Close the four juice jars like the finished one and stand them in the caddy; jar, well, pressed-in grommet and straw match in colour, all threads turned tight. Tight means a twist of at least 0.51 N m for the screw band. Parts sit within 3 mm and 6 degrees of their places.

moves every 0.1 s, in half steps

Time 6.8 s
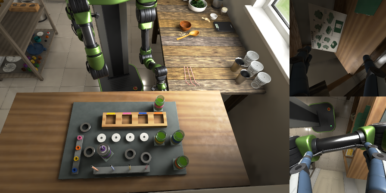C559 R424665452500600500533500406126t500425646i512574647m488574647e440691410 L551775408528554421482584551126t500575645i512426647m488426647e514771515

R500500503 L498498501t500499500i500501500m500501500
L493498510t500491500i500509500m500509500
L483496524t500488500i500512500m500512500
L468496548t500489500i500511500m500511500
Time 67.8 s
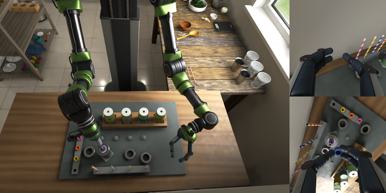C559 R457680308500600500439500579012t500484644i512513646m488513646e428671392 L546697291455521413411500546024t500521646i512480647m488480647e548677409

R600490586502470499500
R600504586500470500500
R602512584500470500500
R600520586502470499500t500506499i500494498m500493498
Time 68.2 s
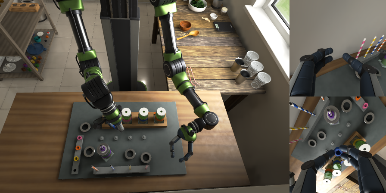C559 R476680323500600499425500566012t500484644i512513646m488513646e435675399 L546697292455521413411500546024t500521646i512480647m488480647e548677409

R600522586502470499500
R599526584502470499500t500507498
R599526584500470500500
R596530584500472500500
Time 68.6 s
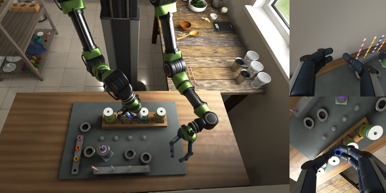C559 R492685336500600500415500553012t500483645i512513646m488513646e441678407 L546697292455521413411500546024t500521646i512480647m488480647e548677409

R589528577500474500500
R572528564502478499500
R552524546500484497500
R530522528500490497500
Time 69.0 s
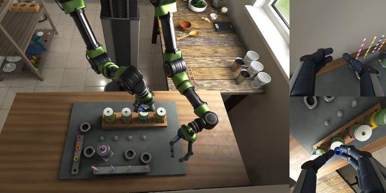C559 R507690349500600500408500539012t500484645i512513646m488513646e445680413 L546697292455521413411500546024t500521646i512480647m488480647e548677409

R513518515
R503512508
R500506503
R498502501
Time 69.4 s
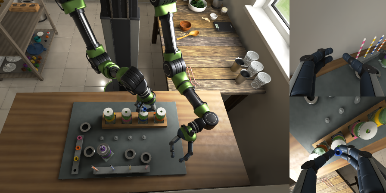C559 R508693350500600500408500538012t500484645i512513646m488513646e445680415 L546697291455521413411500546024t500521646i512480647m488480647e548677409

hold
hold
hold
R495508503
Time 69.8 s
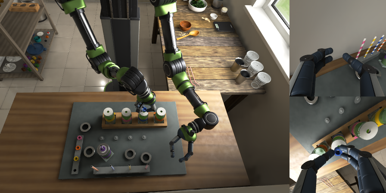C559 R508693350500600500408500538012t500484645i512513646m488513646e445681415 L546697292455521413411500546024t500521646i512480647m488480647e548677409

R493518505
R493524505
R495524503
R497520502
